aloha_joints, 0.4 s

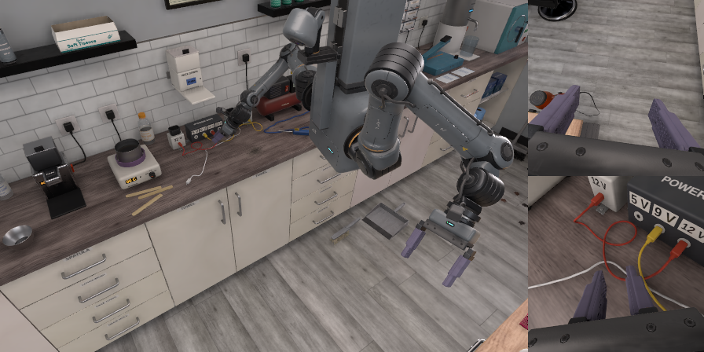R joints 83 105 -118 123 -16 -38 -73, 388 -548 70, 62 -29 -72, -43 -90 0, 29. L joints 160 12 55 137 78 24 -67, 121 582 387, 62 27 -74, 26 -96 -14, 94. Torso joints 768. Base. Camera 601 893 1047, -23 -72 -65, -95 32 -2
[2.788, 0.201, 0.969, 2.393, 1.366, 0.422, -1.161, 1.00, 1.456, 1.840, -2.065, 2.152, -0.271, -0.662, -1.272, 0.31, 0.768, 0.000, 0.000, 0.000]

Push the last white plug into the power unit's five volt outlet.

[2.788, 0.201, 0.968, 2.393, 1.366, 0.422, -1.161, 1.00, 1.404, 1.685, -2.009, 1.990, -0.167, -0.172, -1.700, 0.31, 0.768, 0.000, 0.000, 0.000]
